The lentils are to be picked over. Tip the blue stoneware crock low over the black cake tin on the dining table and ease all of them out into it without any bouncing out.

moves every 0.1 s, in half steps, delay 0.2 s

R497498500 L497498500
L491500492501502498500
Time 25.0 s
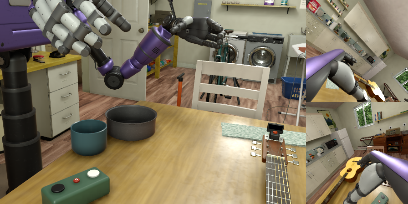C519 R477510410577562489486500401168t526482716i537682718m507683719r478684713l451681680e353461361 L547522566482512402402504519168t526518716i537318718m507317719r478316713l451319680e441602664

L481504479501504498500
L471510460503506497500
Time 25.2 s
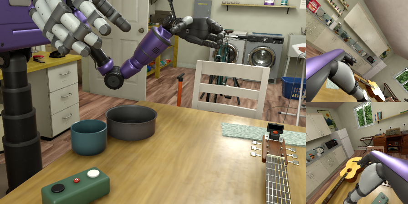C519 R477510410577562489486500401168t526481716i537682718m507683719r478684713l451681680e353461361 L546522566481512403402504520168t526518716i537318718m507317719r478316713l451319680e441602664

L458516444504510495500
L450520432505512494500
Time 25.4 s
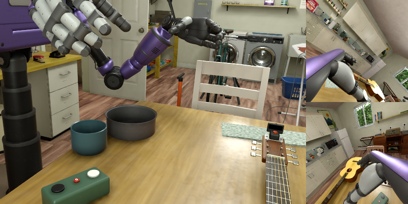C519 R477510410577562489486500401168t526481716i537682718m507683719r478684713l451681680e353461361 L544523563480513403402504521168t526518716i537318718m507317719r478316713l451319680e441602663

L444522424506514492500
L439524420506516492500e501504462
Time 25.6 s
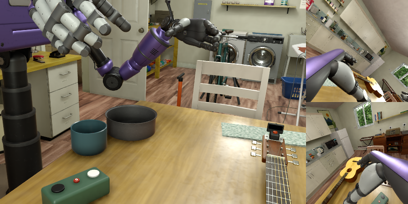C519 R477510410577562489486500401168t526481716i537682718m507683719r478684713l451681680e353461361 L538526554475516404404506526168t526518716i537318718m507317719r478316713l451319680e440604661

L438526419506516492500
L439526420508516491500e511494496
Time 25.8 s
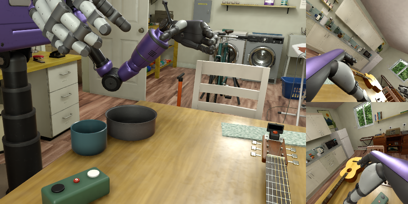C519 R477510410577562489486500401168t526481716i537682718m507683719r478684713l451681680e353461361 L531529546470519407406509532168t526518716i537318718m507317719r478316713l451319680e439604657

L439526420508518491500e520486514
L441528424508518491500
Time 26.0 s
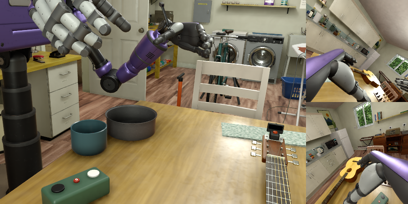C519 R477511410577562489486500401168t526482716i537682718m507683719r478684713l451681680e353461361 L524532537465523409408511538168t526518716i537318718m507317719r478316713l451319680e439605657

L439532423508516494500
L438532422509516492500
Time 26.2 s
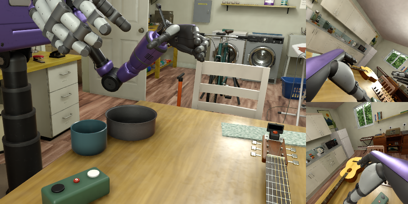C519 R477510410577562489486500401168t526481716i537682718m507683719r478684713l451681680e353461361 L518536528459527413412513545168t526518716i537318718m507317719r478316713l451319680e440603657

L438532425508518491500e518492473
L438532427509518489500e531480497
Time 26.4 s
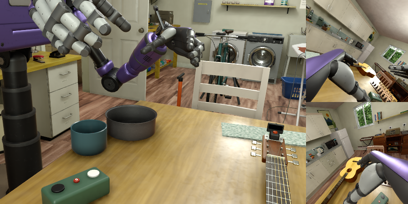C519 R477511410577562489486500401168t526482716i537682718m507683719r478684713l451681680e353461361 L511540520454531417415514551168t526518716i537318718m507317719r478316713l451319680e441603654

L438536427509518489500e534478494
L438538427509518489500
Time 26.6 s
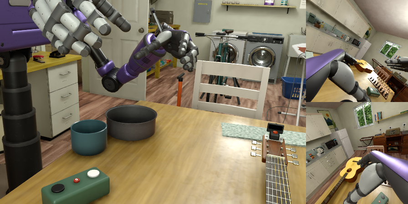C519 R477510410577562489486500401168t526481716i537682718m507683719r478684713l451681680e353461361 L505543514450534420419515557168t526518716i537318718m507317719r478316713l451319680e442603653

L435540428509520489500e524484465
L437542429510520488500e543468484
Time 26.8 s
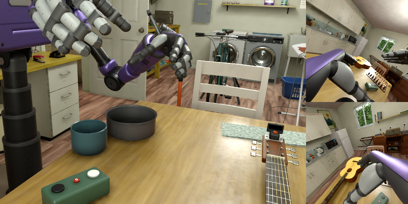C519 R477510410577562489486500401168t526481716i537682718m507683719r478684713l451681680e353461361 L497549504444540427426516565168t526518716i537318718m507317719r478316713l451319680e446600652

L437544432510520488500e544466479
L439548436512520486500e537470468
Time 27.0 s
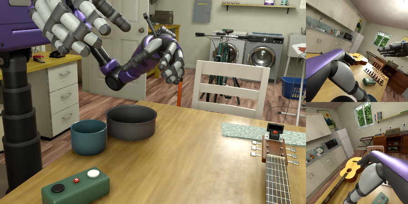C519 R477510410577562489486500401168t526481716i537682718m507683719r478684713l451681680e353461361 L489554496440545434433517572168t526518716i537318718m507317719r478316713l451319680e450597650

L436552436512522486500e544462472
L435554440513524485500e550454471
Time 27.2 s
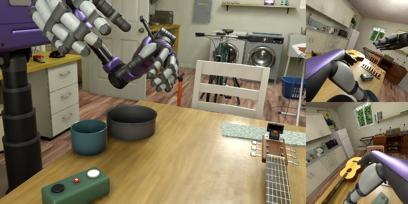C519 R477510410577562489486500401168t526481716i537682718m507683719r478684713l451681680e353461361 L482560490436550442441516579168t526518716i537318718m507317719r478316713l451319680e454594647

L439558449513524485500e554448473
L445554457513522485500e542456465
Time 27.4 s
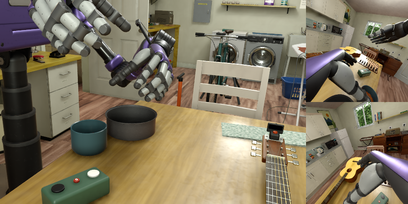C519 R477510410577562489486500401168t526482716i537682718m507683719r478684713l451681680e353461361 L477565485434555449448515584168t526518716i537318718m507317719r478316713l451319680e457592646

L455550467512520486500
L464540478507516488500
